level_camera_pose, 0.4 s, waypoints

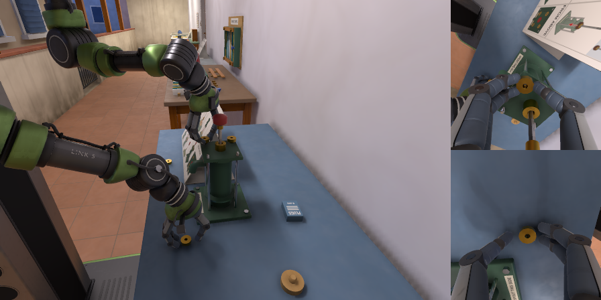R -99 519 434, 0 100 0, -98 0 -18, 41, tips 0 -30 145, 12 28 147, -12 28 147. L -58 308 629, -1 100 0, 77 1 64, 18, tips 0 19 144, 12 -17 145, -12 -16 145. Base. Camera 1259, 1 49 87, 100 -1 0
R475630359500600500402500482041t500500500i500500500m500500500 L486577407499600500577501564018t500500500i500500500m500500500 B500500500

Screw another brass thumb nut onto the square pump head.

L486577407500600500600500509003t500472486i500525488m500522490
